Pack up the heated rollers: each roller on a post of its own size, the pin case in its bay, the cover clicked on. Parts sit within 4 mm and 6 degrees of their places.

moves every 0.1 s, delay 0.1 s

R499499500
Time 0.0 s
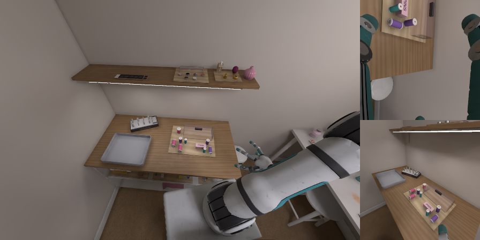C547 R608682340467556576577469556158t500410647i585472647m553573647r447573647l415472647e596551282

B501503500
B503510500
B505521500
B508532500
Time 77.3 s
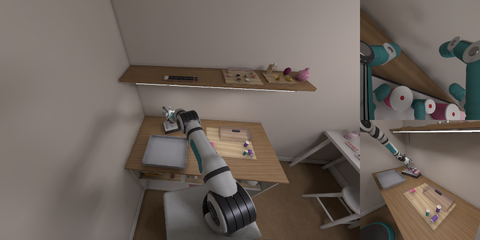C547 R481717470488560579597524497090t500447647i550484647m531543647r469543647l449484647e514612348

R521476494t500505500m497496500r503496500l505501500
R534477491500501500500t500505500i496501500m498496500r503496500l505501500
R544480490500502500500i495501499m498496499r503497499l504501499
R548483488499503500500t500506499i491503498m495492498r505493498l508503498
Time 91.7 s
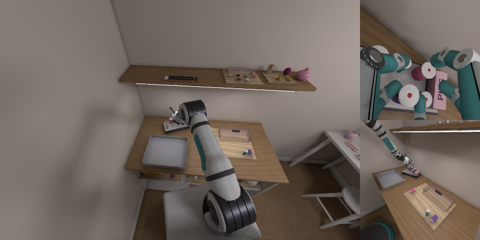C547 R499712458499563577596523483056t500464646i534489646m521529646r479529646l466489646e519594346

R502509499
R502513499
R501516499r500496499
R501519499
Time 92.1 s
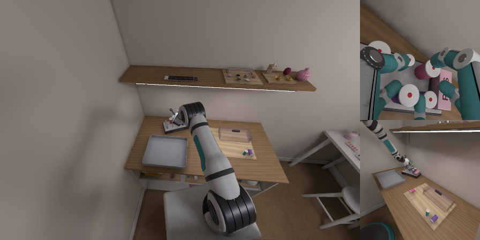C547 R499718458499564577596523483056t500464646i534489646m521529646r478529647l466489647e519598347

R501515499l502503498
R501511499
R501505499r501496499
Rl501503499
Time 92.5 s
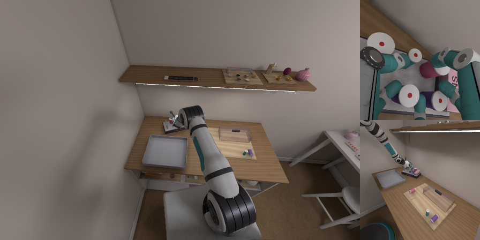C547 R499724458499564577596523483056t500464646i534489646m521529646r478529647l466489646e519604348

hold
hold
hold
Rt500497500i503499500m502503500r498499500l498502500
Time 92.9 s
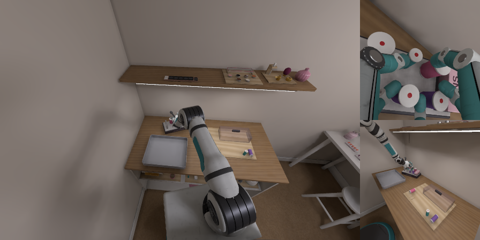C547 R499724458499563577596523483056t500464646i534489646m521529646r479529646l466489646e519605348

R501498500t500493500i507498500m504506500r495502500l494501500
R501497500t500490500i509497500m505508500r492506500l490500500
R501497500t500493500m504506500r493507499l490499499
R502497500r494506499l492498499
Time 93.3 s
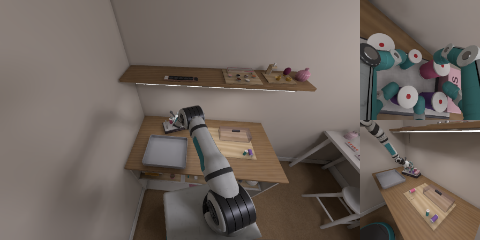C547 R499724459498563577596523483067t500458646i540487647m524534646r475532647l461489646e519604348

R502497501r499504500l498497500
R501497501r501501501l501498501
R501497500r502500501
R501496499
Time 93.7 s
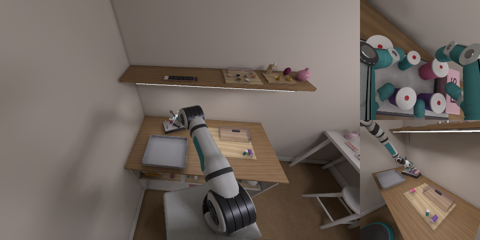C547 R499723459498564577596523483077t500454646i543486647m527537646r472537647l455486646e519604348

R501495499r501500500
R501493499
R501491499
R501488499
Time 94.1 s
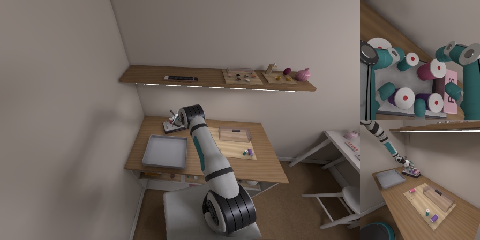C547 R499721459498563577596523483076t500454646i543486647m527537646r473537647l456486647e519603348

R502484499t500501500i498500500m499499500r501498500l502500500
R507479497t500505500i495501500m497496500r503496500l505501500
R515476494
R527475490499501500500t500504500m498496500r503497500l504501500
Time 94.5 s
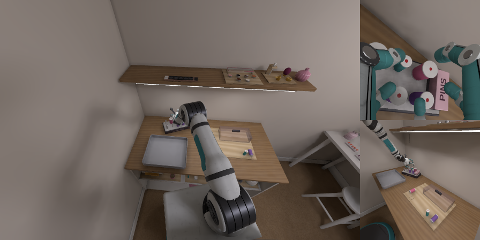C547 R500714459498563577596523483071t500457646i541487647m525535646r474535647l459487647e520597347

R538477486498502500500t500503499i495502499m497496499r504496499l505502499
R546481483498503500500t500501500i499501500m500499500r501499500l501500500
R548485481498503500500t500502499i497501499m499498499r502497499l503501499
R549489480498504500500t500500501i501500501m500501501r499501501l499500501
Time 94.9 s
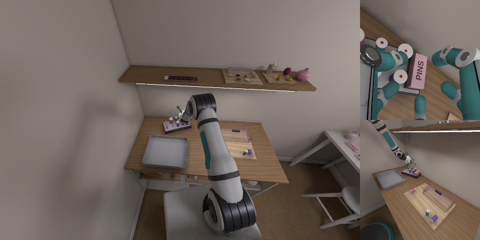C547 R517705453501565576595523479063t500460646i537488646m523532646r477532646l463488646e527584344

R550491479498504500500r499501500
R550493479498504500500
R550494479498504500500
R550496478498503500500
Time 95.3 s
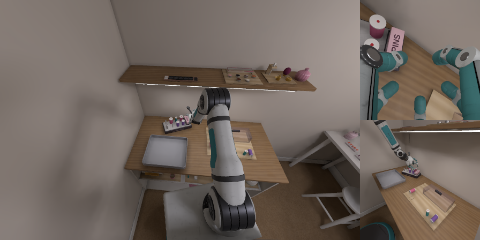C547 R535702445504567574594522474064t500460647i538488647m523533647r477532646l462488647e537575341

R550497477497503500500
R550497477497504500500
R549498476498504500500
R548500475498504500500
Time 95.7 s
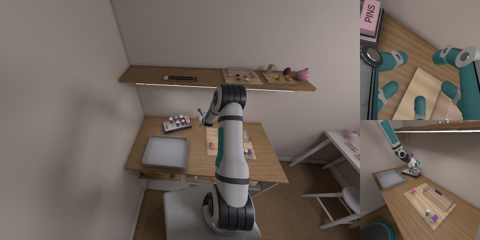C547 R559701434508570571592522468064t500460647i538488647m523533647r476533646l462488647e548569338

R548500476498504500500
R548500476498503501500
R548501475498503501500
R548502474498504500500
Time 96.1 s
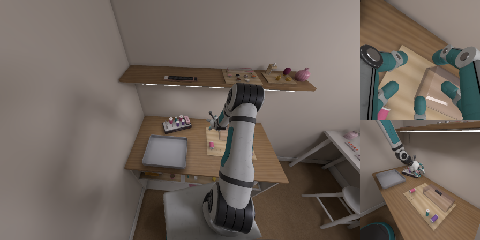C547 R580701424511572569590522463064t500460647i538488647m523533647r476533646l462488647e560566334

R548503474498504500500
R547504473498504500500
R546504473498503500500
R546505473498503500500
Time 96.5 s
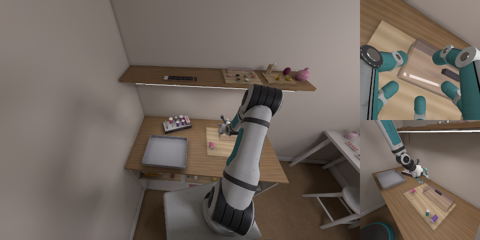C547 R600703412514574566588521458064t500460647i538488647m523533647r476533646l462488647e571566330

R546506473497504500500
R545507472497504501500
R545508472498504501500
R544510472499503500500
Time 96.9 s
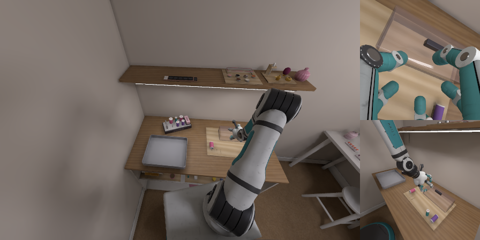C547 R620706401516577562586520452064t500460647i538488647m523533647r476533646l462488647e582567325

R544511472498503500500
R543514472498503500500
R540517472498503500500
R534520476499503500500
